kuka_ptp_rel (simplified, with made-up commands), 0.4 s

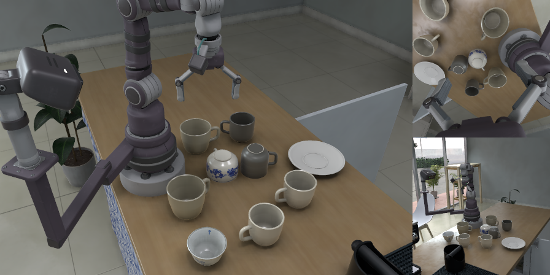R joints 11 -4 -4 90 21 97 -150, 177 -56 293, -2 6 -100, -91 -41 0, 92. Camera 395 -651 654, -29 76 -58, 94 35 -1

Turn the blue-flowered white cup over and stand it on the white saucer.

PTP_REL {A1 -21.96, A2 0.14, A3 -14.50, A4 2.88, A5 13.64, A6 -2.87, A7 -9.35}
